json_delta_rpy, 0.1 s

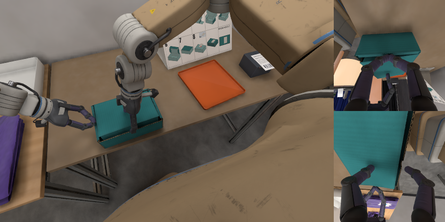R 378 -81 108, 10 23 -97, -97 22 -5, 71, tips 0 -44 146, 0 44 146. L 456 31 97, -6 -51 -86, 98 -19 4, 0, tips 0 5 145, 0 -5 146. Base. Head -34 57. Camera 77 -39 590, 44 -30 -84, -56 -83 0

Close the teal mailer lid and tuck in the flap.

{"right": {"position": {"x": -3.8, "y": 1.1, "z": -2.2}, "rotation": {"roll": 0.7, "pitch": 2.6, "yaw": 0.1}, "grip": 0.56}, "left": {"position": {"x": -0.3, "y": -0.1, "z": -1.1}}}
